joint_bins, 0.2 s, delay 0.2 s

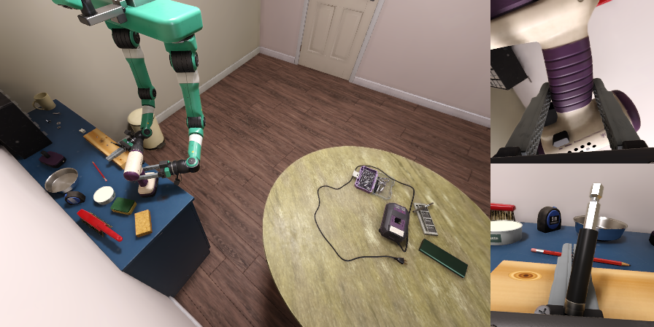R joints -32 -3 63 -128 -44 -43, 413 -97 89, 100 -2 0, -2 -100 0, 1. L joints 36 3 79 -87 78 66, 407 205 181, 75 -66 3, 63 73 26, 51. Torso joints 306. Base. Camera 612 966 1017, -50 -37 -78, -58 81 -2

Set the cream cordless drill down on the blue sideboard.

128 128 128 128 128 128 18 124 114 145 130 99 127 132 128 128 128 128
